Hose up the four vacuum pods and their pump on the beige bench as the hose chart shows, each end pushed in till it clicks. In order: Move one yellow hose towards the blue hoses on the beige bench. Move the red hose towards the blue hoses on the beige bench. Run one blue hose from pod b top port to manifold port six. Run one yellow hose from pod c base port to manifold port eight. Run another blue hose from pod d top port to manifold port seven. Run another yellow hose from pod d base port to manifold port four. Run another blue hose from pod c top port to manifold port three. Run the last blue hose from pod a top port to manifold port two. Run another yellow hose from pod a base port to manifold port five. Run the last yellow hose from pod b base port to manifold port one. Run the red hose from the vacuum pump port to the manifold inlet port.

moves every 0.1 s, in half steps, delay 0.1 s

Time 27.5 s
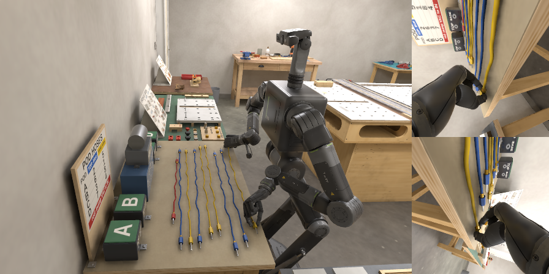C525 R543694621495563577400500493005t515533624i516560626m506545563r490543556l478542551e582636658 L556693455506563423600500508005t515466624i515438625m507454562r490457555l478458550e628655435

Rt501498500i500502500 Lt500502500i500498500
Rt500495500i499507500m500500502r500499502l500499501 Lt501506500i500495500m500500502r500501502l500501501
Ri499508500m500498504r500497503l501498503 Lm500500504r500502504l500501503
Rm500499508r500498506l501498506 Lm500501505r500502507l501502506
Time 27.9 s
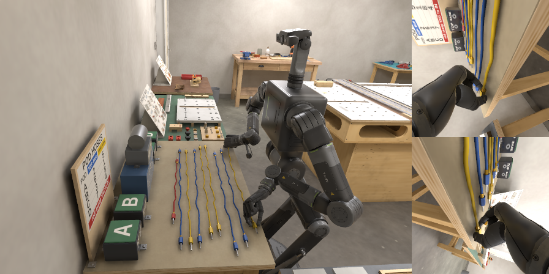C525 R543694621495563577400500493009t515530624i515563626m506545563r490543556l478542551e582636658 L556693455506563423600500508008t515469624i515436625m507455563r490457556l478458551e628655435

Ri500501500m500500505r500499504l501498504 Lt500502500m500502508r500500505l501501504
R498498498m500500503r500500503l500500502 Lm500501505r500501503
R498492498m500500502r500500502l500500502 L498494498i500501500m500499504r500500502l501501503
R493482495m500500502r500500502 L494482499m500500502r500500502
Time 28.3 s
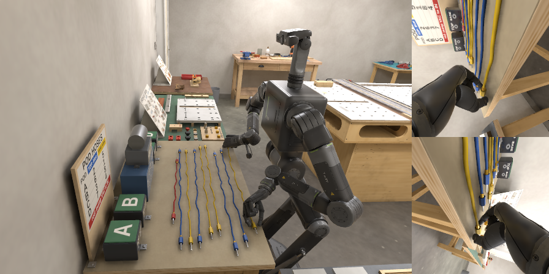C525 R543694621495563577400500493014t515527624i515568626m506544570r490540562l479539556e582636658 L556693455506563423600500508013t515473624i515433626m507456570r490459562l478460556e628655435

R474462485m500500502r500500502 L474462501m500500503r500500502e501514522
R449446470m500500502r500500502l500500502e484522484 L447446504502502500500r500500502l500500502e486530539
R421442449498500500500m500500502r500500502e491558459 L416442509e465550562
R401448434496502500500m500500502r500500502e494592427 L392448512502504500500r500501501e430560566
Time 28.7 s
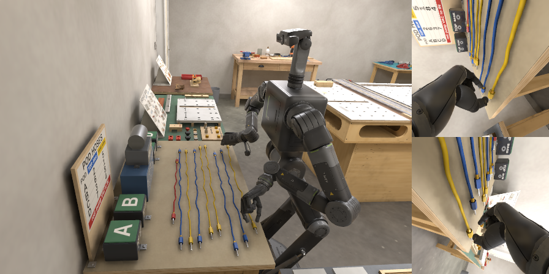C525 R536686616495563577400500493014t515527624i515567626m506543572r490540565l478539559e580641654 L550685456506564423600500507013t515473624i516433626m507456574r490459565l479461559e625661442

R390458427496504500500e490610396 L380458512504504500500e401556559
R384466426498504502500e478610373 L374468510504504500500
R384474424498502502500l501500500e472598358 L376476510504504500500
R384478424498502502500e465582347 L376480512504504500500
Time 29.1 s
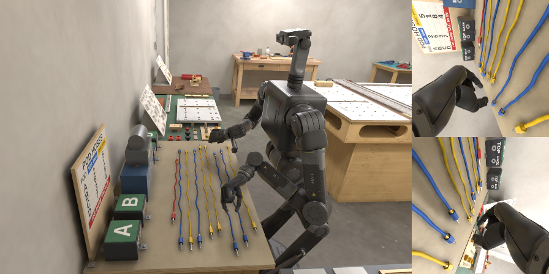C525 R517679604497565576400500496014t515527624i515567626m506543574r490540566l478539559e577658638 L529678459504565424600500506013t515473624i516433626m507456574r490460566l479461560e609669451

R382486424496502502500e444554357 L376484514504506500500
R380492424496502502500e419522380 L374490514504506500500
R380498424496502502500 L374500514504504500500
R382506424496502502500 L374506514506504503500e401482517
